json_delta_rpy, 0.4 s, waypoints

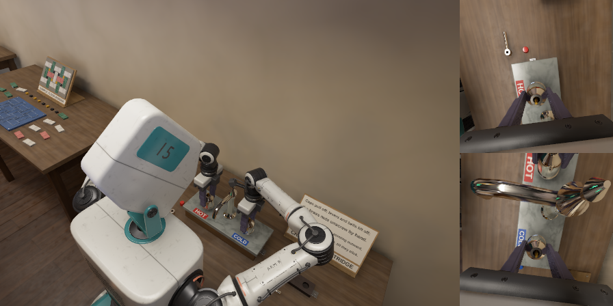R 451 -93 959, 0 0 -100, 100 7 0, 52. L 437 109 959, 0 0 -100, 100 7 0, 52. Base. Camera -149 -398 1886, 62 44 -65, 63 -77 7

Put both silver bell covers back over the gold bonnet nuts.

{"right": {"position": {"x": 0.4, "y": -0.2, "z": -14.0}, "rotation": {"roll": 0.1, "pitch": -0.1, "yaw": -0.1}, "grip": 0.33}, "left": {"position": {"x": -0.3, "y": -1.0, "z": -14.1}, "rotation": {"roll": 0.0, "pitch": 0.0, "yaw": -0.1}, "grip": 0.33}, "base": {"forward": -0.1, "left": 0.0, "turn_left": 0.0}}
